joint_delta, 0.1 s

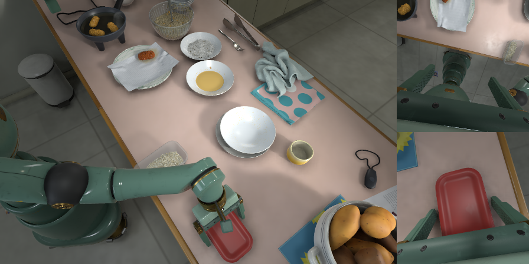R joints 44 20 24 46 0 -91 90, 500 -602 23, 1 -48 -88, -100 1 -1, 110. L joints 125 6 -95 81 -96 114 -144, 411 -24 423, 0 0 -100, 0 -100 0, 110. Torso joints 435. Camera 385 -633 697, 30 41 -86, 82 -58 1

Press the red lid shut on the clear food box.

R499499500501500500500460
